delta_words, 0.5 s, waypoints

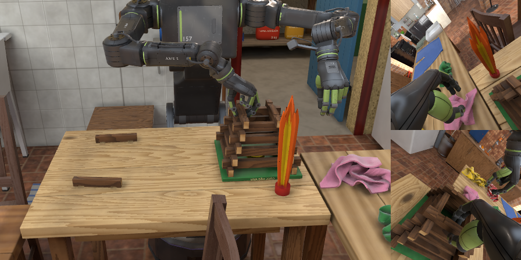R 142 558 1192, 1 100 -1, 100 -1 6, 24, tips 15 28 124, 24 67 125, 7 66 125, -10 42 57, -22 41 51. L 372 512 1119, 0 100 1, -7 -1 100, 30, tips 15 -24 124, 24 -69 125, 6 -70 125, -10 -40 66, -22 -40 59. Base. Camera 733, 0 46 89, 100 1 0

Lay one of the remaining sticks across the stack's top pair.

R left 19 up 36 away 6 ccw 7 open 6t500496500i500502500m500503500r500498507l501498507 L right 0 close 1t500499500i500500500m500500500r500500499l501500500 B500500500
